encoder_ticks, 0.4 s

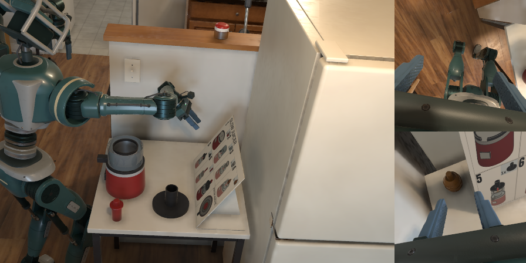R joints 95 57 -111 97 -133 87 111, 534 -443 184, 31 -63 -71, -90 -44 1, 44. L joints 133 48 -96 122 -53 97 -106, 311 167 401, 0 0 -100, 0 -100 0, 110. Torso joints 398. Base. Camera -877 -1298 1260, 71 43 -56, 56 -82 9
3124,2692,784,3146,538,3036,3311,44,3557,2598,951,3433,1450,3151,844,110,398,0,0,2048

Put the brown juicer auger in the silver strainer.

3047,2585,782,2889,515,2976,3324,44,3557,2599,951,3433,1451,3151,844,110,398,0,0,2048
